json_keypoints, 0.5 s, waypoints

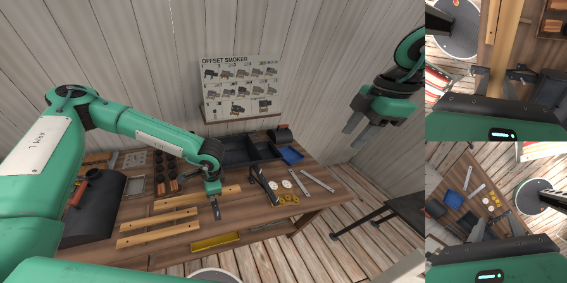R 477 -342 432, 0 -2 -100, -98 18 -1, 52. L 407 43 182, -1 1 -100, 95 32 -1, 31. Base. Head 6 41. Camera 139 7 677, 75 8 -66, 10 -99 0
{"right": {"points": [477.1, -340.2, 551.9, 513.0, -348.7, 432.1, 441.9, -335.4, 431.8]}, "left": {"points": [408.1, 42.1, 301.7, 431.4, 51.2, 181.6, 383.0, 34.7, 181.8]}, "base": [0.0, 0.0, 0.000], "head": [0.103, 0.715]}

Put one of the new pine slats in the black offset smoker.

{"right": {"points": [477.2, -340.4, 552.1, 513.0, -348.9, 432.3, 441.9, -335.6, 431.9]}, "left": {"points": [509.9, -108.2, 312.4, 519.1, -104.6, 192.3, 499.7, -111.1, 192.4]}, "base": [0.0, -0.1, 0.000], "head": [0.102, 0.716]}
